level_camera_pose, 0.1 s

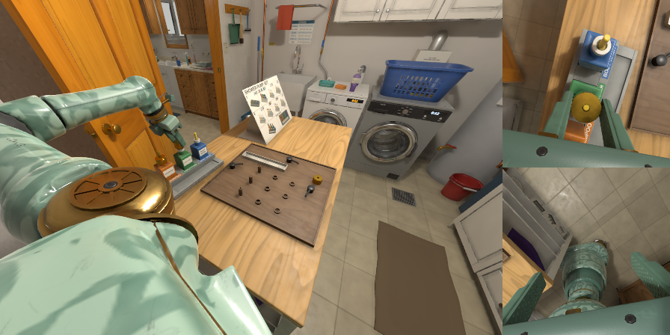R 354 229 22, 0 100 0, 57 0 -82, 110. L -283 334 568, 16 94 29, 87 1 -49, 35. Base. Head 55 39. Camera 489, 0 63 77, 100 0 0
R589557256500600500557500418110 L429583392516594529587501451035 B500500500 E500500

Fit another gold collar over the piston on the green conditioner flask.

R589557255 L429585392516594529587501451032
